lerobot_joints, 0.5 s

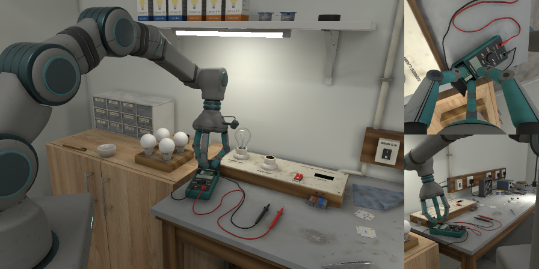R joints -47 41 14 61 -3 78 -133, 505 397 72, -12 -21 -97, -99 0 12, 28, tips 0 -24 179, 21 12 179, -20 12 179. Camera 247 -525 498, 24 92 -32, 97 -24 2
{"j1.pos": -47.1, "j2.pos": 41.3, "j3.pos": 13.5, "j4.pos": 61.2, "j5.pos": -3.4, "j6.pos": 77.7, "j7.pos": -132.5, "grip.pos": 15, "thumb_x.pos": 0.0, "thumb_y.pos": -23.7, "thumb_z.pos": 178.6, "index_x.pos": 20.9, "index_y.pos": 12.3, "index_z.pos": 178.8, "middle_x.pos": -20.1, "middle_y.pos": 11.6, "middle_z.pos": 178.8}

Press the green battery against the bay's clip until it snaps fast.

{"j1.pos": -43.8, "j2.pos": 46.4, "j3.pos": 11.9, "j4.pos": 56.3, "j5.pos": 3.4, "j6.pos": 81.1, "j7.pos": -139.5, "grip.pos": 19, "thumb_x.pos": 0.0, "thumb_y.pos": -27.6, "thumb_z.pos": 178.6, "index_x.pos": 23.8, "index_y.pos": 14.3, "index_z.pos": 178.8, "middle_x.pos": -24.1, "middle_y.pos": 13.6, "middle_z.pos": 178.8}
